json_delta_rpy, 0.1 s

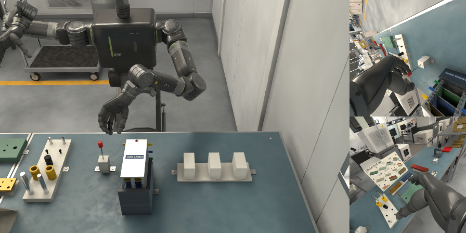R 378 -396 342, 69 36 -62, 44 -90 -2, 96, tips 15 -12 123, 21 106 124, 4 106 125, -13 107 122, -28 104 102. L 610 2 171, 81 -12 -57, 40 83 39, 32, tips 15 -23 124, 21 -70 125, 4 -70 125, -13 -71 122, -28 -72 109. Base. Camera 1498 210 966, -77 1 -64, 2 100 -1

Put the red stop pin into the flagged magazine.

{"left": {"position": {"x": 0.3, "y": -5.9, "z": 2.1}, "rotation": {"roll": -3.6, "pitch": 1.9, "yaw": 0.9}}}
